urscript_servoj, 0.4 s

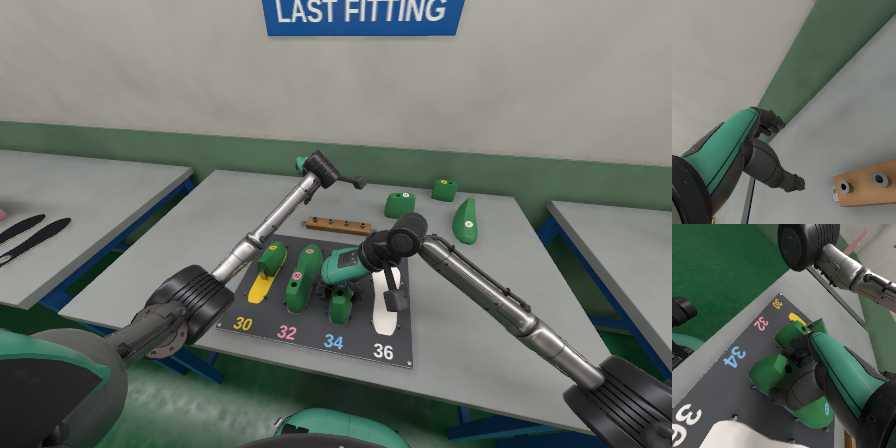R joints 42 24 -55 111 65 -77 -28, 349 61 907, 0 0 -100, -6 100 0, 42, tips 15 16 124, 21 73 126, 4 72 125, -12 71 122, -28 69 109. L joints 45 14 -32 83 -16 -80 30, 655 214 964, 19 42 -88, -95 -15 -28, 85, tips 15 3 125, 21 -97 125, 4 -97 125, -12 -97 122, -28 -97 105. Torso joints 295. Base. Camera 115 16 1354, 70 15 -69, 19 -98 -1
servoj([0.7311, 0.4144, -0.9578, 1.9404, 1.1266, -1.3505, -0.4892]) # right
rq_move(143) # right
set_thumb([0.015, 0.016, 0.124]) # right
set_index([0.021, 0.073, 0.126]) # right
set_middle([0.004, 0.072, 0.125]) # right
set_ring([-0.012, 0.071, 0.122]) # right
set_little([-0.028, 0.069, 0.109]) # right
servoj([0.7899, 0.2523, -0.5639, 1.4539, -0.2769, -1.3997, 0.5298]) # left
rq_move(29) # left
set_thumb([0.015, 0.003, 0.125]) # left
set_index([0.021, -0.097, 0.125]) # left
set_middle([0.004, -0.097, 0.125]) # left
set_ring([-0.012, -0.097, 0.122]) # left
set_little([-0.028, -0.097, 0.105]) # left
set_torso([0.295])
set_base([0.000, 0.000, 0.0000])

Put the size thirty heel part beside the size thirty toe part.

servoj([0.7654, 0.4772, -0.8663, 2.0592, 1.1472, -1.4182, -0.3352]) # right
rq_move(39) # right
set_thumb([0.015, -0.004, 0.125]) # right
set_index([0.021, 0.096, 0.126]) # right
set_middle([0.004, 0.097, 0.125]) # right
set_ring([-0.013, 0.095, 0.122]) # right
set_little([-0.028, 0.097, 0.106]) # right
servoj([0.7906, 0.2486, -0.5649, 1.4553, -0.2766, -1.4116, 0.5267]) # left
rq_move(28) # left
set_thumb([0.015, 0.004, 0.125]) # left
set_little([-0.028, -0.098, 0.106]) # left
set_base([0.000, 0.000, 0.0002])
